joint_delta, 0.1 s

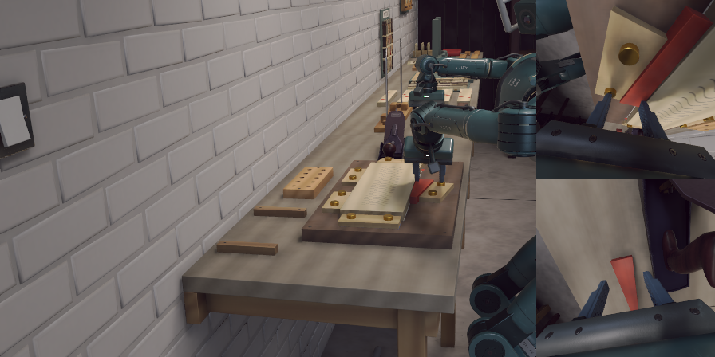R joints 85 86 -77 109 -88 98 -67, 371 -442 62, 0 0 -100, 100 -1 0, 61. L joints 116 79 -117 136 115 -57 -43, 314 175 66, 3 -58 -81, 100 0 4, 48. Torso joints 254. Base. Camera 186 1796 523, 31 -91 -27, -95 -30 -6

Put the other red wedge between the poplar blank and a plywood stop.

R466504481506481450500500 L493499492506478511504501
